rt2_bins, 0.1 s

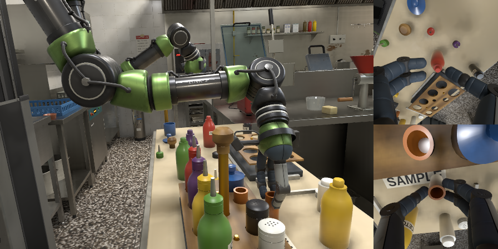R 577 -324 967, 0 0 -100, 7 100 0, 21, tips 0 -20 145, 12 19 146, -12 19 146. L 507 222 1107, 0 0 -100, 86 51 0, 28, tips 0 23 129, 12 -22 131, -12 -22 131. Base. Camera 366 -790 1238, 9 97 -23, 99 -11 -5

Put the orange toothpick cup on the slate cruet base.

0 128 128 128 128 128 128 245 128 129 128 128 127 128 128 128 128 128 128 128 128 128 128 199 128 128 128 128 128 128 128 128 128 128 128 128
